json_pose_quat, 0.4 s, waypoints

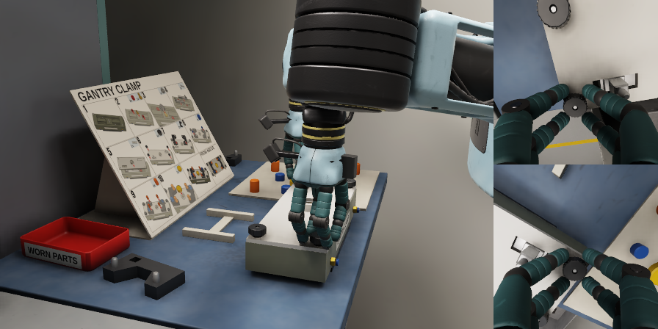R 425 -145 76, 0 0 -100, 55 -84 0, 14, tips 19 -15 131, 19 15 131, -19 15 131, -19 -15 131. L 330 146 76, 0 0 -100, -19 -98 0, 13, tips 18 14 131, 19 -15 131, -19 -15 131, -19 15 131. Base. Camera 200 834 370, 32 -91 -26, -94 -33 0
{"right": {"position": [0.425, -0.145, 0.076], "rotation": [0.001, 0.958, 0.286, 0.000], "gripper": 0.014, "thumb": [0.019, -0.015, 0.131], "index": [0.019, 0.015, 0.131], "middle": [-0.019, 0.015, 0.131], "ring": [-0.019, -0.015, 0.131]}, "left": {"position": [0.330, 0.146, 0.076], "rotation": [0.001, -0.995, 0.097, -0.001], "gripper": 0.013, "thumb": [0.018, 0.014, 0.131], "index": [0.019, -0.015, 0.131], "middle": [-0.019, -0.015, 0.131], "ring": [-0.019, 0.015, 0.131]}, "base": [0.000, 0.000, 0.000]}

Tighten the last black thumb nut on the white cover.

{"right": {"position": [0.425, -0.144, 0.077], "rotation": [0.001, 0.671, 0.741, 0.000], "thumb": [0.019, -0.015, 0.132], "index": [0.019, 0.015, 0.132]}, "left": {"rotation": [0.002, -0.939, -0.345, -0.003], "index": [0.019, -0.015, 0.132], "middle": [-0.019, -0.015, 0.132], "ring": [-0.019, 0.014, 0.131]}}
